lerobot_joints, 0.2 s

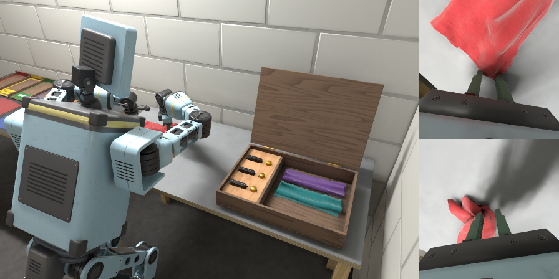R joints 113 12 -84 78 78 -86 -57, 579 -7 35, 10 7 -99, -84 -53 -13, 27. L joints 124 36 -103 105 -96 80 20, 511 164 15, 7 5 -100, -77 -64 -9, 29. Torso joints 348. Base. Camera -550 -805 891, 74 37 -56, 42 -91 -3
{"right_j1.pos": 113.0, "right_j2.pos": 11.7, "right_j3.pos": -84.4, "right_j4.pos": 77.8, "right_j5.pos": 77.6, "right_j6.pos": -85.7, "right_j7.pos": -57.0, "right_grip.pos": 25, "left_j1.pos": 123.9, "left_j2.pos": 35.7, "left_j3.pos": -103.3, "left_j4.pos": 104.9, "left_j5.pos": -95.6, "left_j6.pos": 79.6, "left_j7.pos": 19.8, "left_grip.pos": 26, "t1.pos": 348.0, "forward.pos": 0.0, "left.pos": 0.0, "turn_left.pos": 0.0}

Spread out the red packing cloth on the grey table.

{"right_j1.pos": 111.9, "right_j2.pos": 11.2, "right_j3.pos": -84.9, "right_j4.pos": 76.7, "right_j5.pos": 76.9, "right_j6.pos": -84.5, "right_j7.pos": -59.7, "right_grip.pos": 25, "left_j1.pos": 123.8, "left_j2.pos": 35.6, "left_j3.pos": -103.5, "left_j4.pos": 104.9, "left_j5.pos": -95.9, "left_j6.pos": 79.6, "left_j7.pos": 19.9, "left_grip.pos": 26, "t1.pos": 347.9, "forward.pos": 0.1, "left.pos": -0.2, "turn_left.pos": 0.0}
